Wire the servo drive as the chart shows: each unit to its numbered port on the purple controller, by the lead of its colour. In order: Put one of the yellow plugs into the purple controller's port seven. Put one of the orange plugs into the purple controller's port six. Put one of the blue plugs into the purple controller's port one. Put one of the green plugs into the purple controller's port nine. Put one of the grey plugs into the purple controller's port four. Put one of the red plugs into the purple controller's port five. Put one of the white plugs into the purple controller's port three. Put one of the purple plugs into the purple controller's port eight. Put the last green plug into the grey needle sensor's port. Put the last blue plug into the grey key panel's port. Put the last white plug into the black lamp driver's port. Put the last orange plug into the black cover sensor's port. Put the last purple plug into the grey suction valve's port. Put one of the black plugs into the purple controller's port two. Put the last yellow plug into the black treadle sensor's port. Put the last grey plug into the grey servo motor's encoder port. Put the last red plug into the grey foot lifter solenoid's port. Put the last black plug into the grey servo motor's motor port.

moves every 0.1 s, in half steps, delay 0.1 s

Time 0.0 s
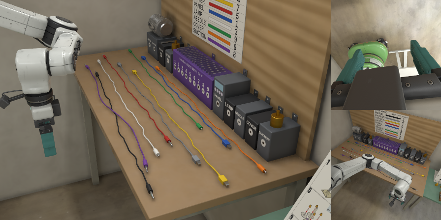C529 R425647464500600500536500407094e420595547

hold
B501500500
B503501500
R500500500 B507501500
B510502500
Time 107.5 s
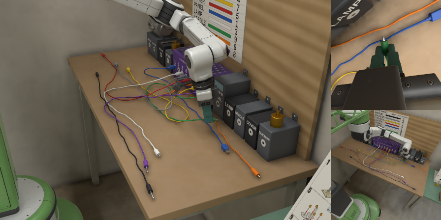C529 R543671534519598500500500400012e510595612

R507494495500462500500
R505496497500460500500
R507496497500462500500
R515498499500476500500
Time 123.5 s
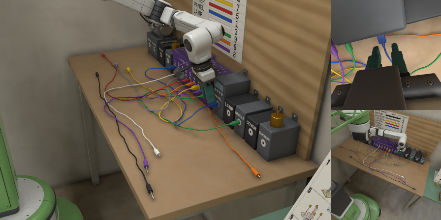C529 R544661555523597507529500404024e499598627

R461482455500536502500
R463488455500536502500
R463494455502536502500
R461498455502538502500
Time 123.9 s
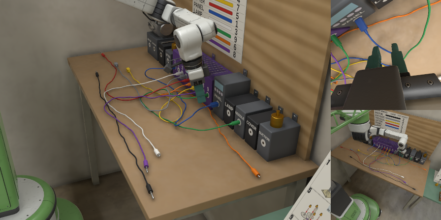C529 R536656545523597501502501400024e502595625

R459500452500538502500
R458500450500538502500e520492476
R458502448500536500500
R460502450500536500500
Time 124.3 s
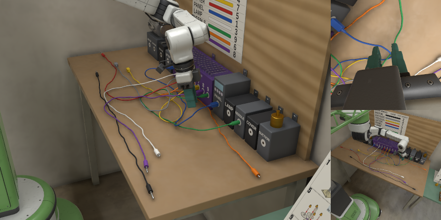C529 R527656535521598496475501403024e506594620

R457504452500536502500
R458506450502538502500
R458508450502538502500
R459510452500536502500e519496461
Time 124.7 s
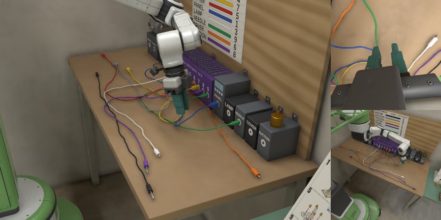C529 R518657525519598491450501413024e510594613

R459514452500536502500
R459514452500538500500
R457516452500538502500
R459518454500536502500
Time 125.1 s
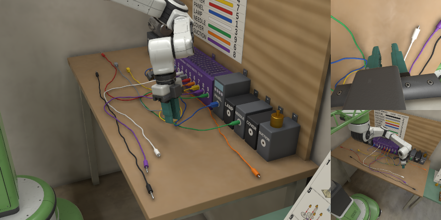C529 R510660514515598486429501430024e513594604

R459522454500536502500
R460522457500536500500
R464520459500534500500e507500457
R470516467500528502500e506498462
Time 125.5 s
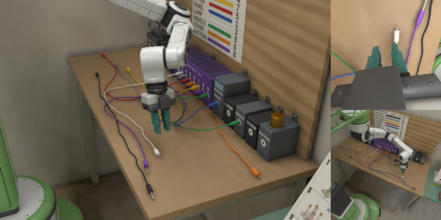C529 R501664505510598483413500451024e515596595

R483510482500516502500
R493504494
hold
hold
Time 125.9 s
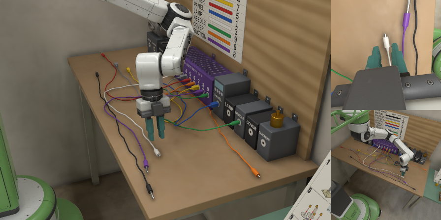C529 R497667501507598482407500463024e516596590

hold
R499520504500502500500
R497542505
R497552505500502500500
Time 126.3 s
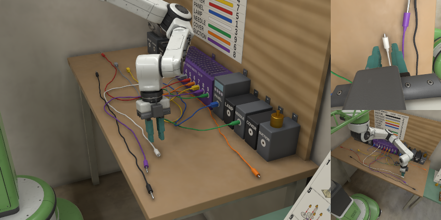C529 R497670501507598482407500464024e515597590

R499548506
R499542504500502500500
R500534502
R500520500e499504496
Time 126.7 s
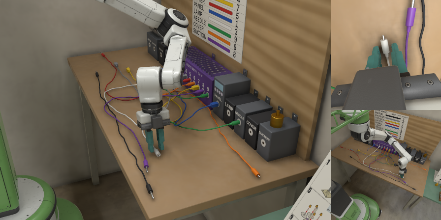C529 R497680502506598482406500465024e512602591

hold
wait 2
R500500500500500500476
hold
hold
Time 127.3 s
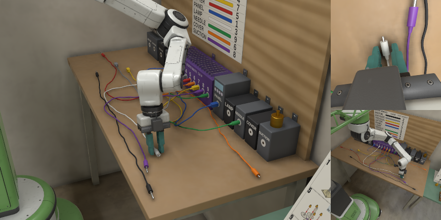C529 R497681502506598482406500465024e512602590

hold
hold
hold
hold
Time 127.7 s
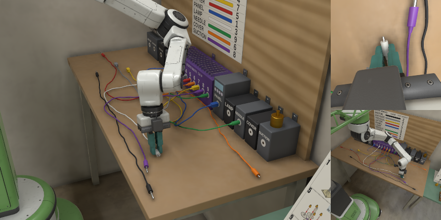C529 R497681502506598482406500465012e512602590

hold
R502476500
R505454503500498500500
R516446512500484500500
R528452520500468500500
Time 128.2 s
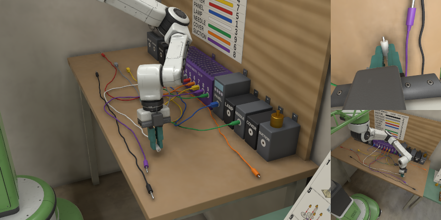C529 R498675502507598482407500464012e513600591

R536456524500462500500
R537458527500462500500e501486525
R539462527500462500500e503484525
R541466529500462500500
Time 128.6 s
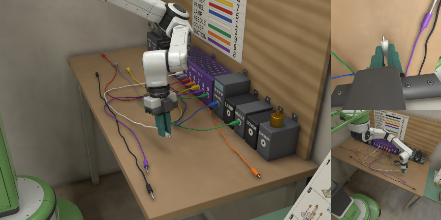C529 R505666507511598484420499440012e513598597

R545470530502460500500
R546474533502460498500
R546478533500462498500
R546482534500462500500
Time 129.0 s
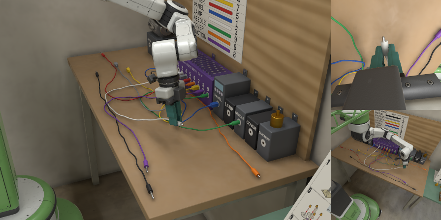C529 R514660514515598489440500420012e513596602

R548486535500462500500
R550490535500462500500e493494521
R552494536500462500500e496494520
R552496536500462500500
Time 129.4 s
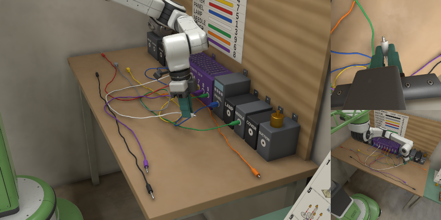C529 R525657521518598493465500406012e511596608

R550500535500460498500
R549502537500460498500
R548508535500462500500
R546516533500462500500
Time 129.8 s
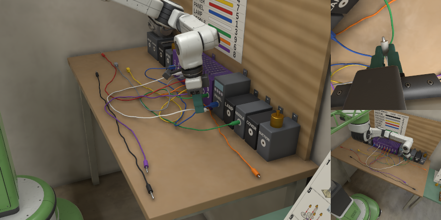C529 R535658529519598498493500400012e509597611

R543526528500462500500e494510499
R540530525500462498500
R538536525500462498500
R536540522500464500500
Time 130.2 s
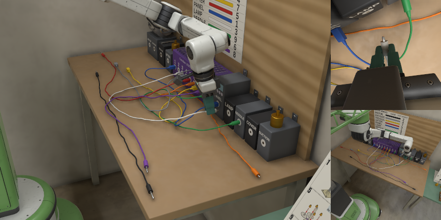C529 R544663535519598504521500402012e508599612

R535530520500474500500
R533516515500484500500
R521506509
hold
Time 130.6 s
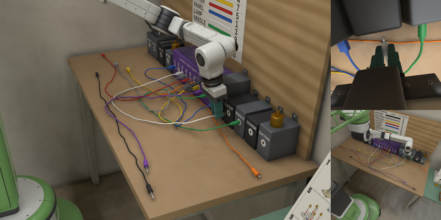C529 R551669539517598507537500407012e506603610

hold
hold
hold
R505500503
R513500507
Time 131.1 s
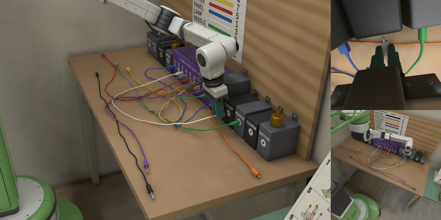C529 R552669539518598507537500407012e506603610

R515500507
R513498507
R517498508500500498500e506490499
R523498509501500496500
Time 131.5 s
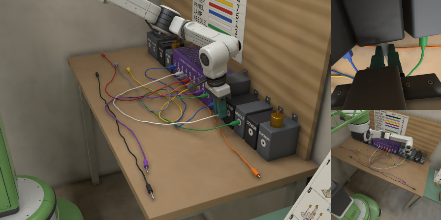C529 R554669540517598507537500407012e507602610

R527498510501500494500
R530498511502500492500
R525498509
R525498509
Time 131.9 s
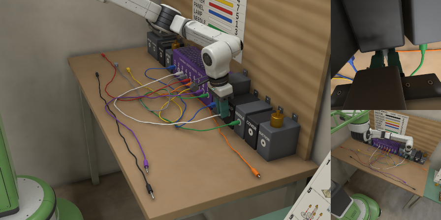C529 R556669541517598507537500407012e507601609

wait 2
R517498506
R509498504501498494500
R502498500501498496500
R496500499500500498500
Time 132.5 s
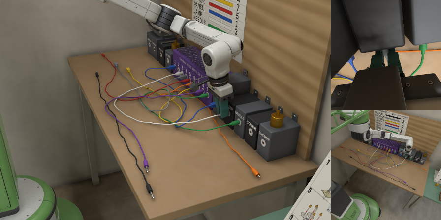C529 R556669541517598507537500407012e507601609

R496500499500500500500
hold
hold
R496500499500500500512
hold
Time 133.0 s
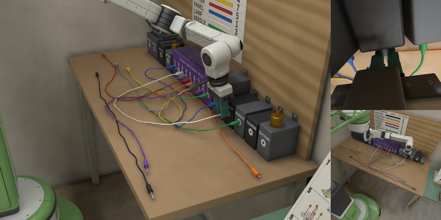C529 R556669541518598507537500407012e507602610

hold
hold
hold
hold
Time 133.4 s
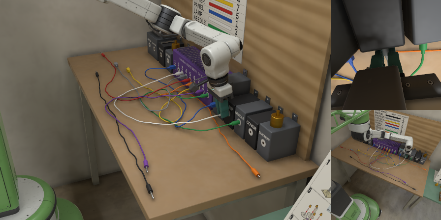C529 R556669541518598507537500407017e507602610

hold
hold
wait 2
R493478496
R488460491500502500500e509482504
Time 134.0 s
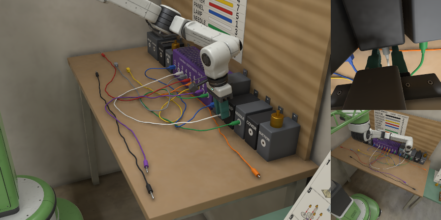C529 R555669541518598507537500407024e507602610

R485454476500512500500e515476499
R482460461500526500500e519476490
R484468450500534500500
R490476445500536500500
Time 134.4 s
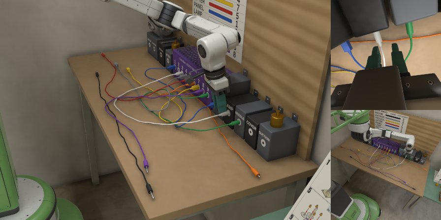C529 R552660535519598505525500403024e509598609

R496482444500536502500
R500486445500536500500
R506490444500536500500
R510494445500538500500
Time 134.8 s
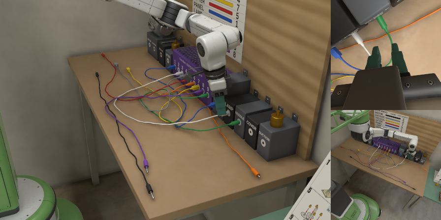C529 R551657523519598500499500400024e513595603

R516496444500538500500e519480459
R519498443500536500500
R521500441500536500500
R521504441498538500500
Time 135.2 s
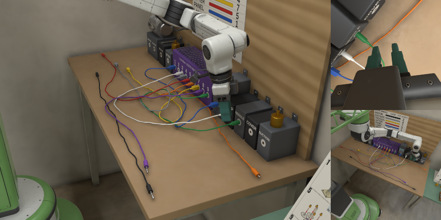C529 R555656511518598495472501404024e517591593

R523504443498538500500
R523506443500536500500
R523508443500536500500
R522510445500536500500
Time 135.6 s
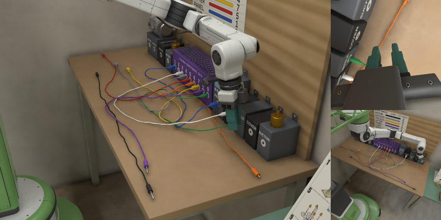C529 R559658499516598490447500415024e519590582

R524512446498536498500e502490443
R524514446498538498500
R526516448500538500500
R526518448500536500500
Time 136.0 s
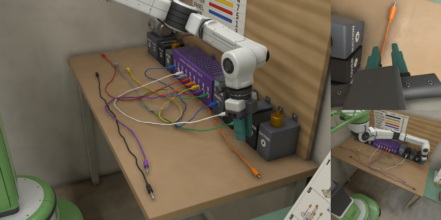C529 R564661488513598486426500432024e519588570

R526520448498536498500
R525520450498536498500
R522520456500534500500
R518518463500528500500
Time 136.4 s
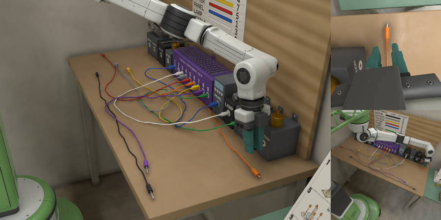C529 R570665477509598483411500454024e516588553

R511510478500516498500
hold
R502500500
hold
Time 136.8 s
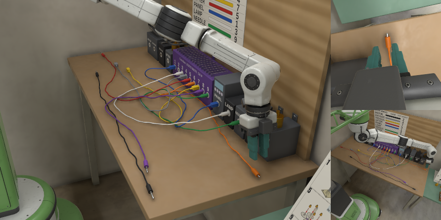C529 R572667473507598483407500463024e512586540

hold
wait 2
Re499510504
hold
Re495514503
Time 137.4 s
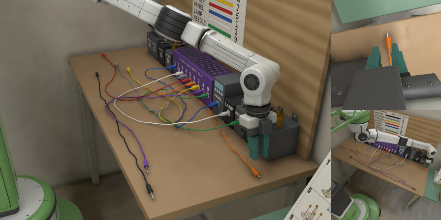C529 R572667473507598483407500463024e512587540

hold
Re494514501
R500498500500500500500
Re494516501
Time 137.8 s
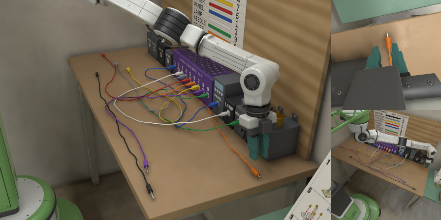C529 R572667473507598483407500463024e511589541

hold
Re490518500
hold
Re488520497
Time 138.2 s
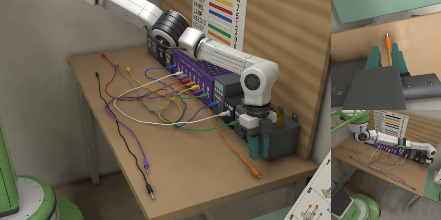C529 R572667473507598482407500463024e510592541

hold
Re487520493
Re485518493
Re486518491
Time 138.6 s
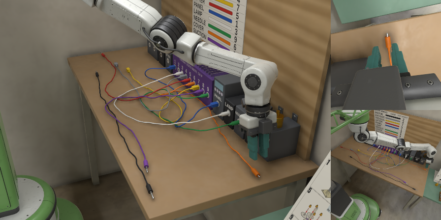C529 R572667473507598482407500463024e508595540

Re486514491
Re484516488
Re485514486
Re483512486
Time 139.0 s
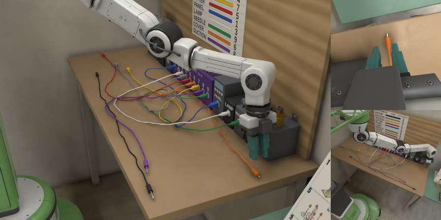C529 R572667473507598482407500463024e505599538

Re483510484
Re483510482
Re483510482
Re482508480
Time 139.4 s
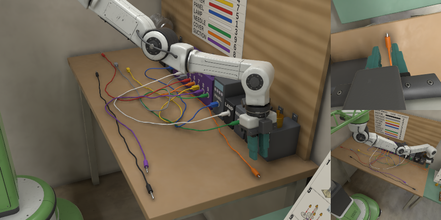C529 R572667473507598482407500463024e501601535

Re482504478
Re482502478
R498506500500502500500e486502481
R495526503500506500500e491504494
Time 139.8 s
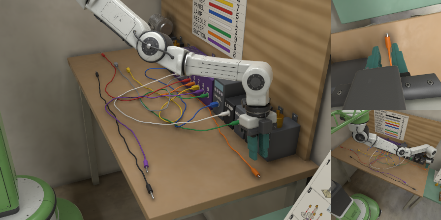C529 R572667473507598482407500463024e497602531

R493544505500508500500
R493550505500508498500
R495546503500506498500
R498540502500504500500
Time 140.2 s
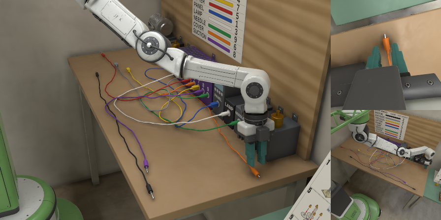C529 R570675474506598482405500468024e497603531

R502532500
R500516500
hold
hold
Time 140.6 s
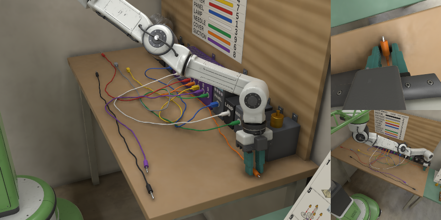C529 R570681474506598482405500469024e502599534

hold
R500500500500500500476
hold
hold
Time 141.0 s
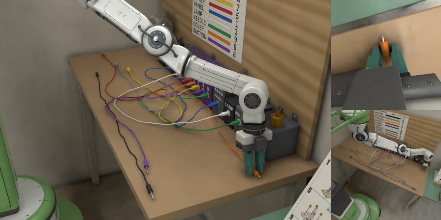C529 R570681474506598482405500469024e501599534

hold
hold
hold
hold
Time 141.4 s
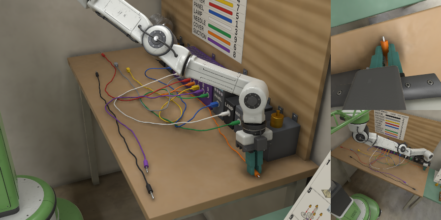C529 R570681474506598482405500469012e501599534

hold
R500478502
R497456503500496500500
R493450505500484500500
R492456510500470500500
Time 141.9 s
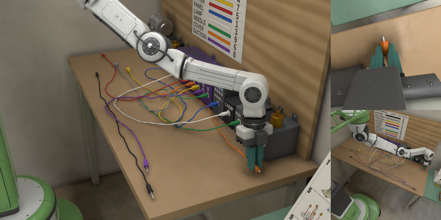C529 R570676475506598482406500467012e497604532

R490462516500464500500
R489464520500462500500
R489468520500460500500
R489470520502460500500
